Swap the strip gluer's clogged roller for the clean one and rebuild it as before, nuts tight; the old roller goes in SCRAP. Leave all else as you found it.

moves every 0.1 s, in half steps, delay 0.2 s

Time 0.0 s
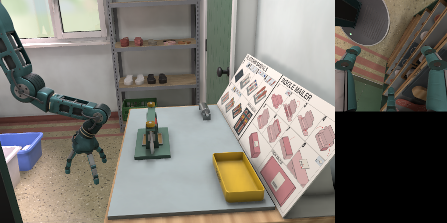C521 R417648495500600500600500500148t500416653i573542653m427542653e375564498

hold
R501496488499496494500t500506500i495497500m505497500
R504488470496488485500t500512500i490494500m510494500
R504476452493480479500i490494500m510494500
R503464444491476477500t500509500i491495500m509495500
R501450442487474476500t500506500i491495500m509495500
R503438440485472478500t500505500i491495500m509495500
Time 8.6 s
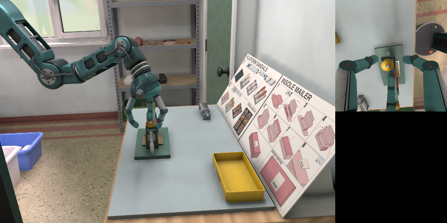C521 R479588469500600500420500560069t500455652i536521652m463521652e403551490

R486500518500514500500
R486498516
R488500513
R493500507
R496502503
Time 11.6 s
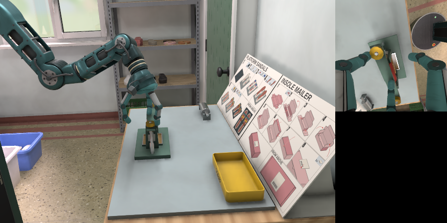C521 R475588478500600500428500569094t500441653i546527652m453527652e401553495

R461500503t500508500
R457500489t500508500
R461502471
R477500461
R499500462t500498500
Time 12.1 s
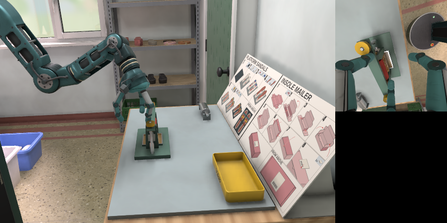C521 R468588481500600500427500569089t500448653i546527652m453527652e395556497

R516502468
R527502479t500497500
R532500488t500495500
R536498498t500495500
R537498511t500495500
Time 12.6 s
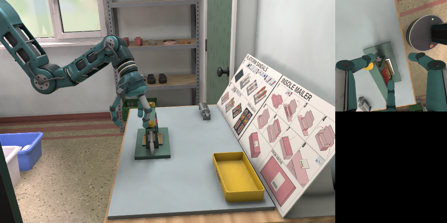C521 R469588472499600500429500570088t500449652i546527652m453527652e396556493

R531500526
R520500535
R504500537t500502500
R488500535
R475500525t500504500
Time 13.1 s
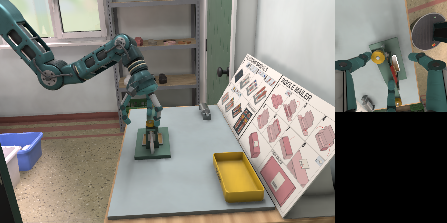C521 R476588476499600500428500570094t500442652i546527652m453527652e401552494

R468500516t500506500
R461500503t500507500
R457500489t500507500
R463500471t500505500
R479500459t500501500
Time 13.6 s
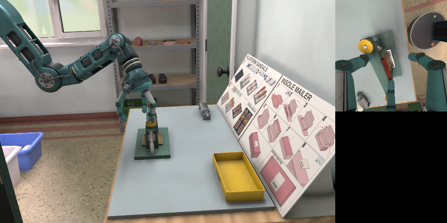C521 R470588482500600500427500568090t500446652i546527652m453527652e397555497

R499500462t500498500
R514502467
R527500479
R532500488t500495500
R536498500
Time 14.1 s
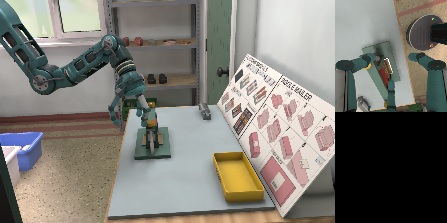C521 R467588473499600500428500570088t500450652i546527652m453527652e395556494

R535498508t500496500
R525500513t500498500
hold
Rt500501501
hold
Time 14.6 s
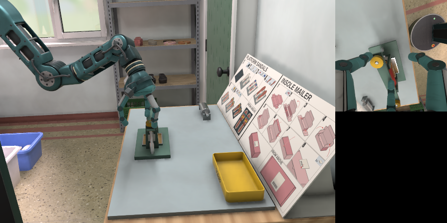C521 R474588473499600500429500570092t500443652i546527652m453527652e400553493

Rt500503500
Rt500504500
R503500506t500505500
R508500519
R506500531t500505500
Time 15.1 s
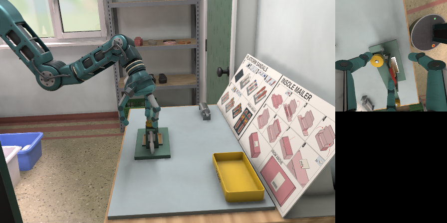C521 R474588473500600500428500570093t500443653i546527652m453527652e400553493

R496500536
R482500534t500507499
R471500527
R462500513t500508499
R458498497t500506500
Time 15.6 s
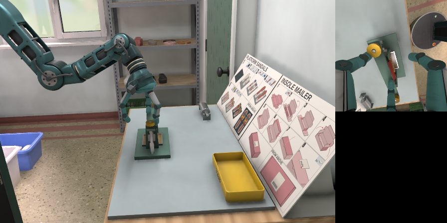C521 R474588480500600500428500569092t500444652i546527652m453527652e400553496

R462498479
R478500469500502500500t500498500
R494500465t500496500
R508502467t500495500
R519500474
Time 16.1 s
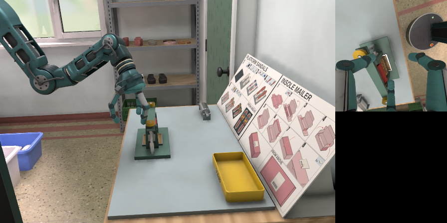C521 R466587477500600500428500570088t500450652i546527652m453527652e394557496

R529498481t500495501
R535498492t500495501
R538498503t500494501
R534500518t500496500
R526500531
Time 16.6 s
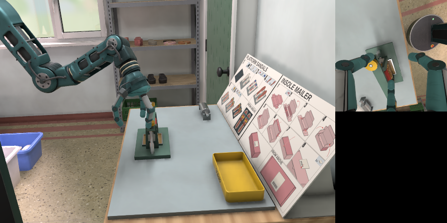C521 R471587472499600500429500570091t500446653i546527652m453527652e398554493

R512500536t500501499
R496500534t500503500
R480500528t500503500
R471500523t500505500
R464500512t500508500
